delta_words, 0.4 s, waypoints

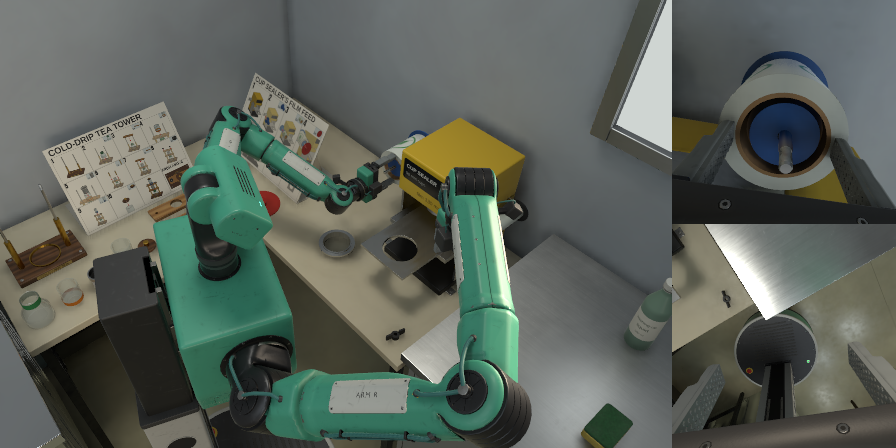R 225 878 740, 0 100 0, 35 0 -94, 110. L 161 1169 1379, 76 0 65, 0 -100 0, 86. Base. Camera 2152, 0 71 70, 100 0 0

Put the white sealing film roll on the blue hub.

R right 1 away 1 tipaway 0 L left 23 down 1 near 17 tipaway 0 open 1 B500500500
